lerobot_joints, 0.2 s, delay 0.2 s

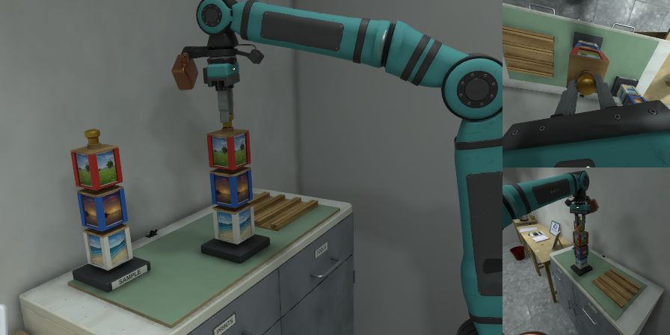R joints 6 2 75 0 103 -8, 649 -60 348, 0 0 -100, -4 100 0, 31. Camera 311 1012 520, 25 -93 -26, -97 -24 -6
{"j1.pos": 5.8, "j2.pos": 1.9, "j3.pos": 75.3, "j4.pos": 0.0, "j5.pos": 102.8, "j6.pos": -7.9, "grip.pos": 28}

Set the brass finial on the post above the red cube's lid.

{"j1.pos": 5.7, "j2.pos": 1.9, "j3.pos": 75.4, "j4.pos": 0.1, "j5.pos": 102.7, "j6.pos": 27.9, "grip.pos": 0}
